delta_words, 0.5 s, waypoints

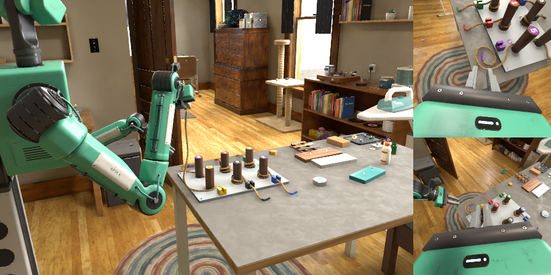R -84 282 1267, 25 56 79, 96 -21 -16, 6. L -180 538 1476, 74 68 -5, -8 1 -100, 22. Base. Camera 1420, -1 31 95, 100 3 0

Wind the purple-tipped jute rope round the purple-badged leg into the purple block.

R right 102 down 40 away 38 tipaway 0 close 6 L right 0 B500500500
